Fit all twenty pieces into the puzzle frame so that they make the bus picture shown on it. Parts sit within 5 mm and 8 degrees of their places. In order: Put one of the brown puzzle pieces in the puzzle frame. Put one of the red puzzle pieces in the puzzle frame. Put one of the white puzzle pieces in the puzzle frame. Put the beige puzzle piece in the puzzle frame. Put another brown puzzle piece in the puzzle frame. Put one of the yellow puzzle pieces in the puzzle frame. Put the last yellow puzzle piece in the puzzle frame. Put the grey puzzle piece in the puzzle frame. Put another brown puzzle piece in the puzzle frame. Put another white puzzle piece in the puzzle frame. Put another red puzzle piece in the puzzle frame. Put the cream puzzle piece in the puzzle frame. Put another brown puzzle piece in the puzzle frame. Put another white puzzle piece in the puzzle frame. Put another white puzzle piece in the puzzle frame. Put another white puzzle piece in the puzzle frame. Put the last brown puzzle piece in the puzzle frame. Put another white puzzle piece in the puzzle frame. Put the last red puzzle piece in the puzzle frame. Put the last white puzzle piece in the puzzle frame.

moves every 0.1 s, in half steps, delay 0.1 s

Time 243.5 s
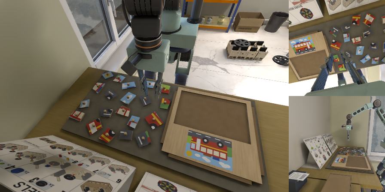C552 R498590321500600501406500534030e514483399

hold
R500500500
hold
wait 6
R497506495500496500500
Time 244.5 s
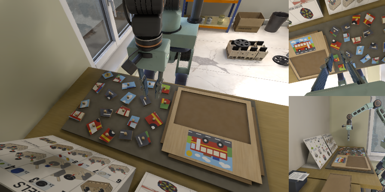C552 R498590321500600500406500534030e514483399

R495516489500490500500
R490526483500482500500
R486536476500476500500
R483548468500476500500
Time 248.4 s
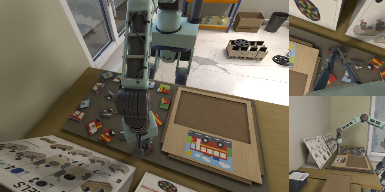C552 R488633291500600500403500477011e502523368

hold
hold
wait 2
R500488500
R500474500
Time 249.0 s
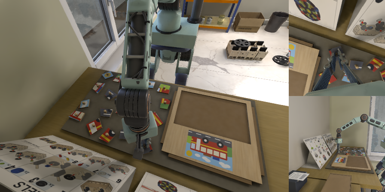C552 R488632291500600500403500477010e502523368

R505462502500506500500
R515460504500514500500
R527462509500524500500
R536470514500532500500
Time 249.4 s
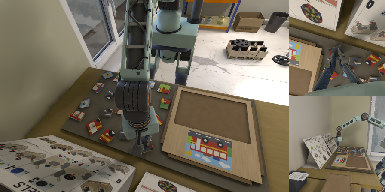C552 R490625292500600500401500484010e504516370

R545478516502536499500
R555486518502536499500
R563492521502536499500
R567498523500536500500
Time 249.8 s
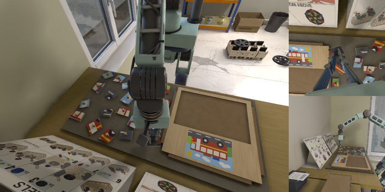C552 R503621296500600500401500515010e512509373

R565500524500536500500
R567500523502536499500
R567500523502538499500
R567500523502536499500
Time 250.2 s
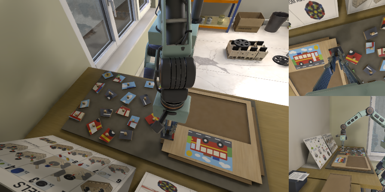C552 R516621301500600500408500539010e521504375

R565498524500536500500
R565500524500536500500
R565500524500536500500
R567500523502536499500
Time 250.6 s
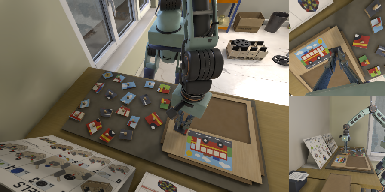C552 R530621306500600500422500563010e531499378

R567500523502536499500
R567500523500536500500
R567500523500538500500
R567498523500538500500
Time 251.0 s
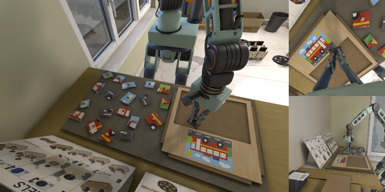C552 R547621312500600500446500584010e540497381

R564500522500536500500
R567500523502536499500
R565500524502536499500
R565500524500536500500
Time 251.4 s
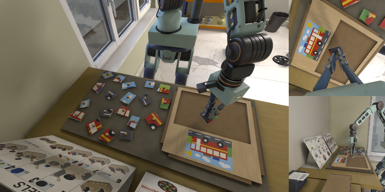C552 R559621316500600500468500595010e550496384

R567500523500536500500
R566500522500536500500
R564500522500536500500
R565500524500536500500
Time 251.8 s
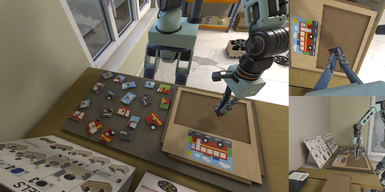C552 R574621321500600500495500600010e559496388

R567500523500536500500
R564500522500536500500
R564504522500536500500
R559510521500536500500
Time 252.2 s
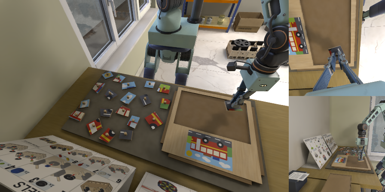C552 R588621326500600500523500597010e568497392

R551516518502538499500
R538520515500534500500
R528524511499526498500
R518522505499518498500
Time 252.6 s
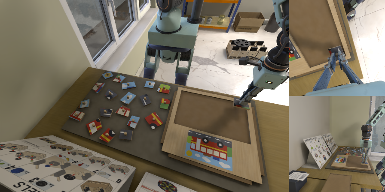C552 R599625330500600500548500588010e575500394

R510518502500510500500
R503514501
hold
hold
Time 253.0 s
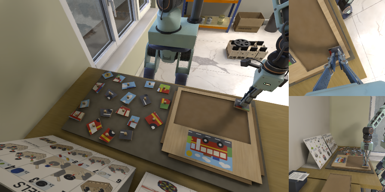C552 R600628330500600500553500585010e577502393

hold
R500500500
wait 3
R499502498
R498506496
R496510495
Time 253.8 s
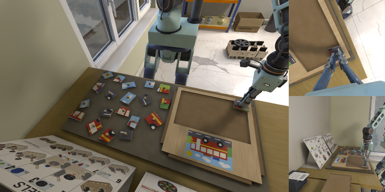C552 R600629330500600500553500585010e577502393

R496510497
R500510500
R503510501
R503508501
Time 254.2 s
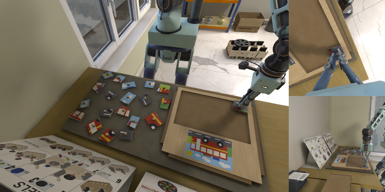C552 R600631330500600500553500585010e577504392

R505504502
R505502502500500500520
R500500500
hold
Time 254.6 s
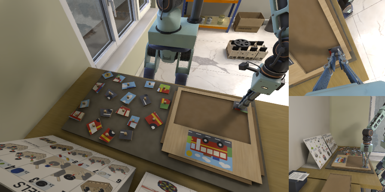C552 R600632330500600500553500585021e578504392

hold
hold
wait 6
R500490500
R498480501
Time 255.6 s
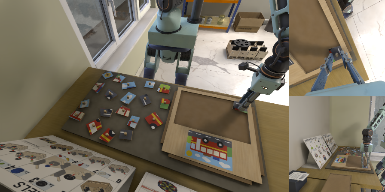C552 R600631330500600500553500585031e577504392

R490472503500494500500
R478472504500488500500
R461474506500480500500
R445478506500470500500
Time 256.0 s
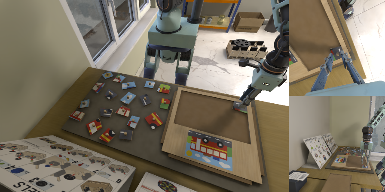C552 R597626330500600500548500588031e573498394

R427482509500468500500
R410488512500468500500
R403494515501468502500
R398498514501468502500
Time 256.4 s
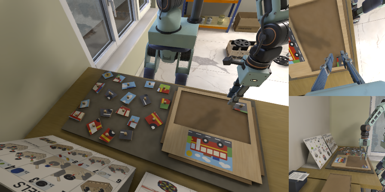C552 R579622333500600499525501597031e562491395

R398500514500468500500
R396500514500468500500
R396500514501468502500
R398500514501468502500
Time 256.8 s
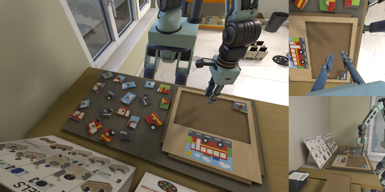C552 R556622336500600499500501600031e548486395

R397500516501468502500
R396498514500468500500
R400500515501468502500
R407502514501466502500
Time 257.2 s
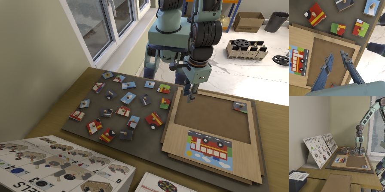C552 R533622340500600499476501597031e535484396

R423504510501466502500
R437508508501470502500
R457512507500476500500
R471514505500484500500
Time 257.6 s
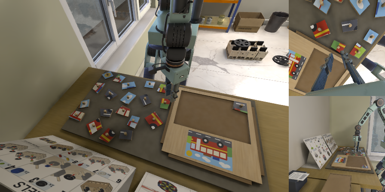C552 R518623342500600500453500588031e527484395

R486510502
R497506499501498502500
hold
R500500500500500500500
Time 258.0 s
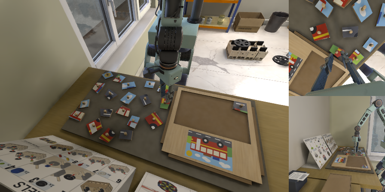C552 R515625342500600500449500586031e526485394

hold
hold
hold
R500514500
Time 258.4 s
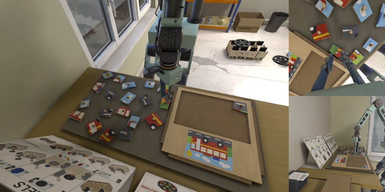C552 R515625343500600500449500586031e526485394

R498526501
R498532501
R500532500
R500522500
